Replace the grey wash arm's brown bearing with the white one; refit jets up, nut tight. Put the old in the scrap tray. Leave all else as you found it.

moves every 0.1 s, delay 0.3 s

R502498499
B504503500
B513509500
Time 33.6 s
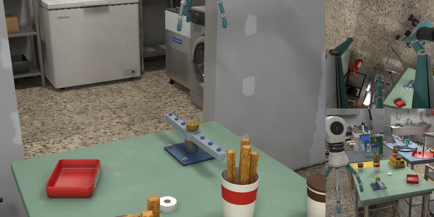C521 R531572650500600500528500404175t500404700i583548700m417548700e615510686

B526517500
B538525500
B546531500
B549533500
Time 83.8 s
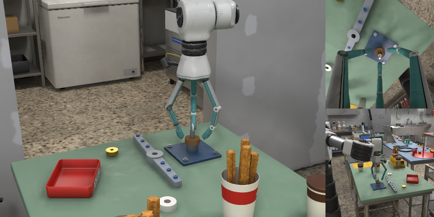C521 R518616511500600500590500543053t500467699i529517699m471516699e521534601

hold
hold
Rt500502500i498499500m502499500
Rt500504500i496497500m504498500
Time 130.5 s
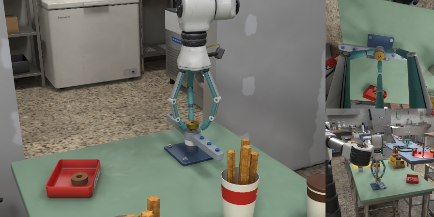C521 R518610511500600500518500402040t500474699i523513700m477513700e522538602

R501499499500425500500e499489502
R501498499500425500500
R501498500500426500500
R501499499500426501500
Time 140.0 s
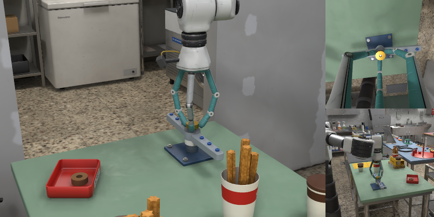C521 R518610511500600500528500596028t500481700i520511700m483510700e520529602

R502498500500575500500
R502499500500575500500t500509497i489495497m510496497
R502499500500575500500t500510497i487494496m511495496e502506502
R502499500500575500500t500512496i486493495m513494495
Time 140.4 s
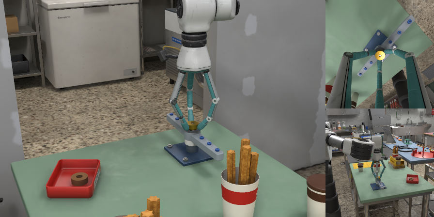C521 R518610511500600500588500547026t500481699i518510699m484508699e521532602

R503499500500575500500m513494496
R503499499500575500500t500511497
R504498499500574500500
R504498499500574499500e503508503
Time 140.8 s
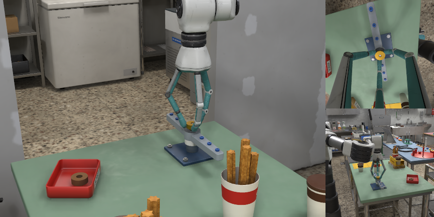C521 R517610511499600500592500461025t500481699i518510699m484508699e521534602

R504499499499575499500e504508503
R504499498499575500500i488492496m514495495e503507503
R504499498500575500500e503508502
R503498497500574500500e503510502
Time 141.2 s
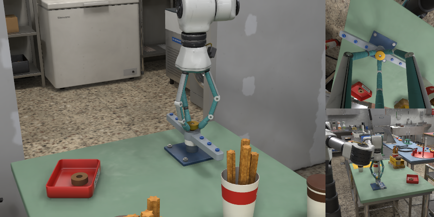C521 R517610511499600500527501404025t500481699i517510699m484508699e522538602

R503498497500575500500
R503498497499575500500
R503498497499575500500e504509503
R502498497499574500500
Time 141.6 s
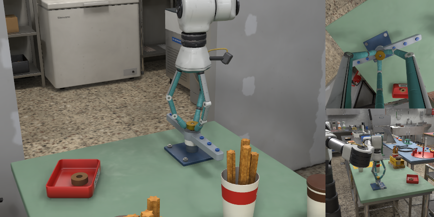C521 R517610512500600500441500419025t500482699i518510699m484508699e523541602

R502499497500574500500
R501499497500575500500i487491495e504510502
R501498497500575500500
R501498497499571501500
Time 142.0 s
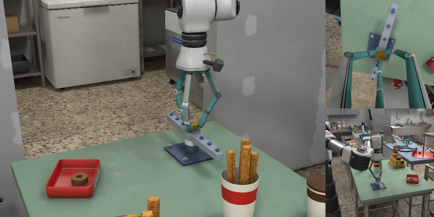C521 R518610512500600500400500495025t500482699i518510699m484509699e524544602

R501498498500550501500
R501498498500526501500
hold
Rt500506498i491493497m509496497
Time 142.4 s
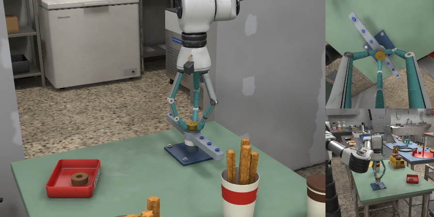C521 R518610511500600500433500574025t500482699i518510699m485509699e525548601

Rt500508498i489493497m510495497
Rt500506498i491494497m508496497
R500498499500496500500t500502499i497498499m503499499
R500499499500490500500t500499500i501500500m499500500
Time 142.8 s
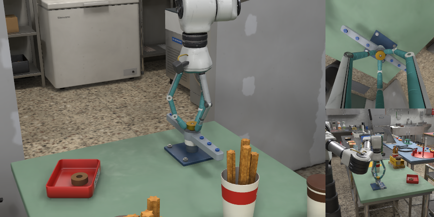C521 R518610511500600500452499588025t500482699i519510699m485509699e525549601

R500499499500477500500t500499500i501500500m499501500e500494506
R501499499500464500500t500499500i502501500m499501500
R501498499500450500500t500498500i502501500m499502500
R502499499500440500500t500495500i504503500m497504500
R501499499500434500500t500495500i502502500m496504500e498487505
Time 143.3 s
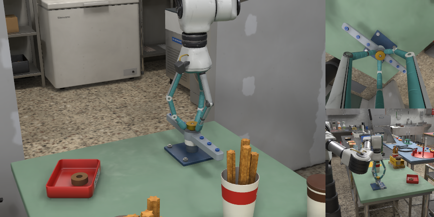C521 R518610511500600500442500582029t500480699i520510700m482509699e525549601

R502499499500432500500t500496500m497502500
R501499499500431500500m499500500
R502499499500431500500
R501499500500431500500
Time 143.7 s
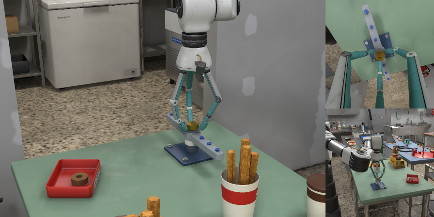C521 R518610511500600500404500529038t500476699i523513700m479513700e524546601

R501499500500431500500
R501499500501431500500e498488503
R501499499501431500500
R501498499500431500500
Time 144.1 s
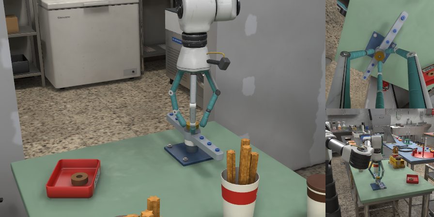C521 R518610511500600500414500450040t500474699i523513700m477514700e523542602

R502499499500431500500
R502499499500431500500
R502499499500431501500
R501499499500431500500e499489502
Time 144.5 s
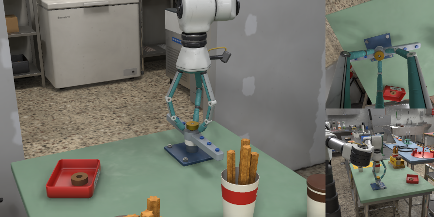C521 R518610511500600500479500402040t500474699i523513700m477513700e522539602

R501499500500431500500
R501499500500431500500
R501499499500435501500
R501498499500454501500
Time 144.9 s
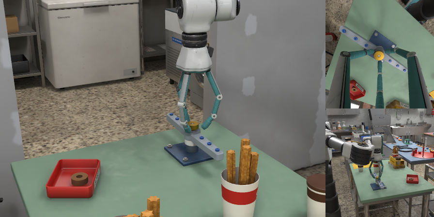C521 R518610511500600500558500418040t500474699i523513700m477513700e522537602

hold
hold
R502499499500499500500
hold
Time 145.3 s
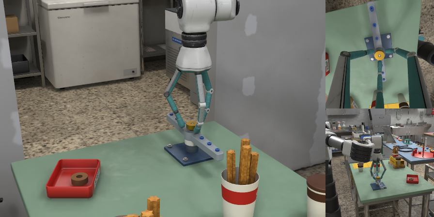C521 R518610511500600500598500480040t500474699i523513700m477513700e521534602

Rt500502500i497499500m502498500
R501499499t500504500i495498500m504497500
Ri495497500m504497500
R501499499500502500500t500504500i495497500m504498500
R501499499500504500500t500504500i495497500m505498500
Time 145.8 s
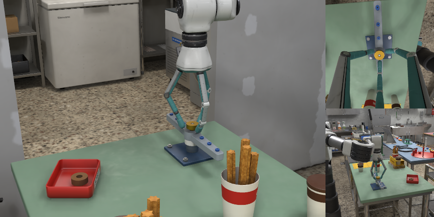C521 R518610511500600500599500486037t500475699i521512700m479512700e521534602

R501499499500509500500t500499500i499500500m504498500
R501499499500516500500t500501500i498499499m501499500
R502499500500535500500t500507498i489494496m508495497
R502499500500555500500t500515496i481489493m516490494
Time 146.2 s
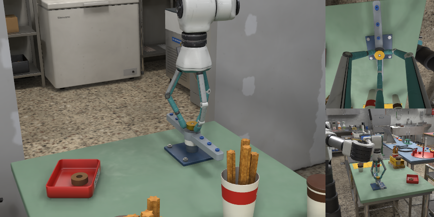C521 R518610511500600500599500483028t500479699i518510700m483510700e521534602

R502499500500569500500t500519494i475487490m522487491e503507502
R502499499500573500500m522488491
R502499499500574500500
R502499499500574500500i477486491e502507502
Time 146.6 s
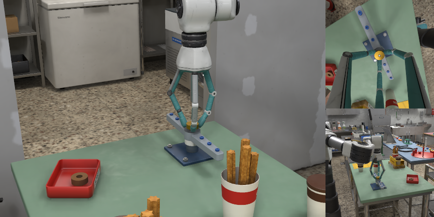C521 R518610511500600500581500442025t500479699i516509699m484508699e522535602

R502499499500575499500i478486491m523489491
R503499499500575499500
R503499499500575500500
R503498499500574500500e503507501
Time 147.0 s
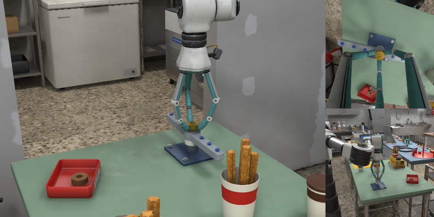C521 R517610511499600500506500400025t500480699i516510699m484508699e522538602

R503498499500567500500
R503498498499560500500
R503499498500553500500
R503498498500549500500
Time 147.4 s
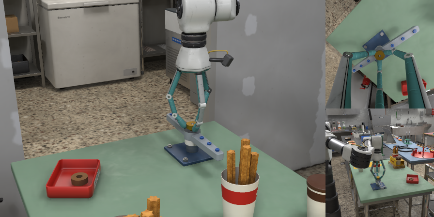C521 R517610511500600500426500433025t500481699i516510699m484508699e523541602

R502498498500545500500
R502498498499542500500t500515495i474490490m519482490
R502498499499539500500i473494490m518478490e503503504
R502498499500537500500i472498490m516475490
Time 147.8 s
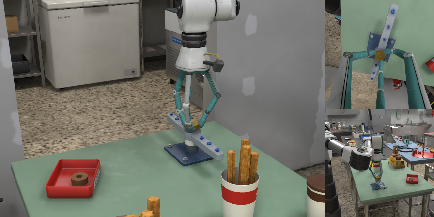C521 R518610511500600500401500490024t500482698i518506699m487514699e523544601

R502498499500533500500i471499491m514474491
R502498499500529500500i471501491m513472491
R502498499500522500500i470502490m512470490
R502498499500515500500i470504491m512469490
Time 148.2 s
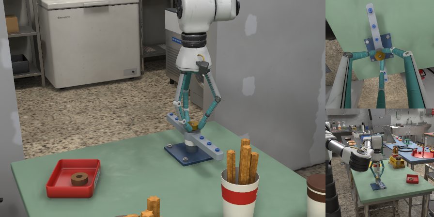C521 R518610511500600500406500535024t500482698i518503699m489516699e524546602

R502498499500508500500
Rt501514495i470506491
R502498500500502500500
hold
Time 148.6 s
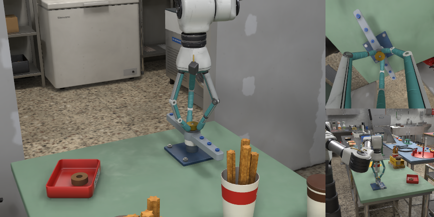C521 R518610511500600500418500557024t500482698i518502699m489517699e524547601

hold
Rt501511497i482498494m514480493
Rt500504499i493502498m504492498
R504495501t500499500i501501500m499500500
R503491501t500499500i501502500m498500500
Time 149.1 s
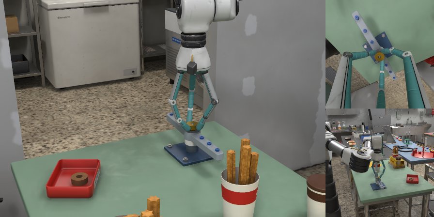C521 R517610510500600500419500558024t500482698i516502699m488517699e524547601

R502482501t500498500i500502500m497499500
R501473500t500497500i500502500m498500500
R501462500t500494500i504505500m494501500
R501454499t500488501i510510500m488501500
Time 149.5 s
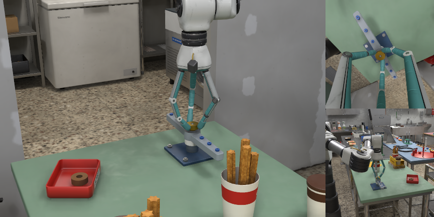C521 R518609511500600500419500559029t500481698i520502699m487519699e524547601

R501450499t500483501i513513500m484502500e492468499
R502451499501499500500t500481501i514513500m483504500e492460501
R501459499t500482500i515511500m483506500e494462503
R502468499t500488500i512508500m487505500e496467502
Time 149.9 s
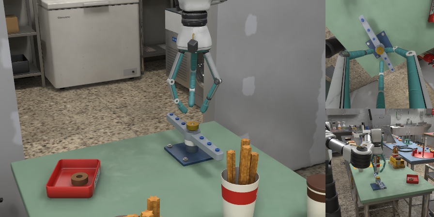C521 R518596511500600500419500559046t500470699i526511699m477519699e522541601

R501480499500500500500t500495500e499475504
R501488499e500481504
R501494499
hold
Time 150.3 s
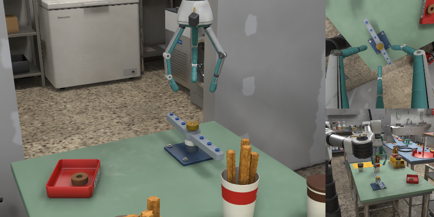C521 R518583511500600500419500558088t500449699i543524699m457525699e520529600

hold
hold
hold
hold
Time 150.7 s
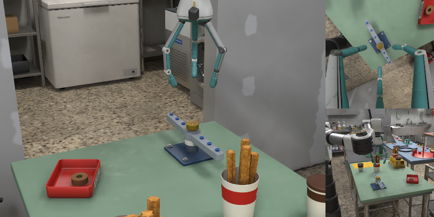C521 R518581511500600500419500558089t500449699i545525699m456526699e519524601

hold
hold
hold
hold
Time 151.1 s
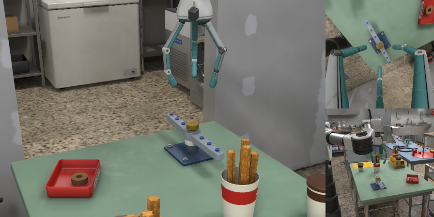C521 R518581511500600500419500558089t500449699i545525699m456526699e519524601

hold
hold
hold
hold
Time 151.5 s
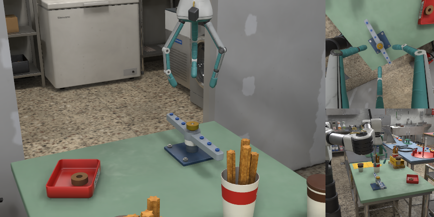C521 R518581511500600500419500558089t500449699i545525699m456526699e519524601

done
